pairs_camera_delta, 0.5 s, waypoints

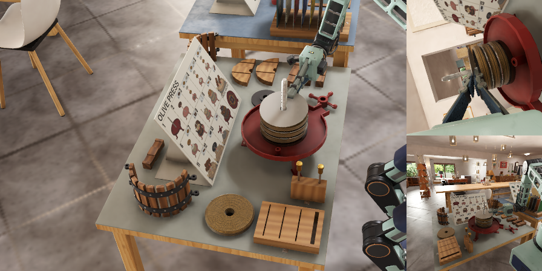R 276 -128 1670, -50 70 -50, 15 64 75, 2. Base. Camera 1274, -9 -72 -69

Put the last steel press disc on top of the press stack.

position x=+0 y=-1 z=-1 rotation rx=-0.4 ry=-0.1 rz=+0.3 grip=+15 | base forward=+0 left=+0 turn_left=+0.0
